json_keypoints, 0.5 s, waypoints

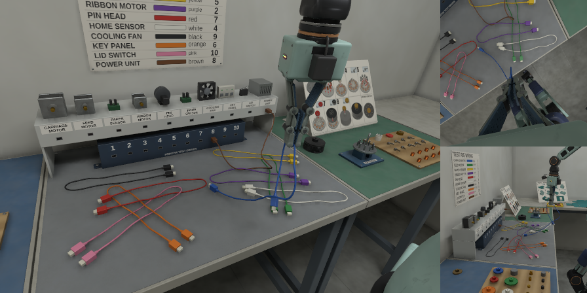R 341 -158 1038, 3 -2 -100, -54 -84 0, 2. Base. Camera 87 258 1263, 66 -58 -49, -63 -77 6
{"arm": {"points": [337.1, -155.0, 1157.9, 346.8, -148.5, 1037.9, 335.2, -166.6, 1037.9]}, "base": [0.0, 0.0, 0.000]}

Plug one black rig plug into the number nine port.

{"arm": {"points": [337.2, -154.1, 1157.9, 346.7, -149.0, 1037.9, 335.8, -165.7, 1038.0]}, "base": [0.2, -0.1, 0.000]}
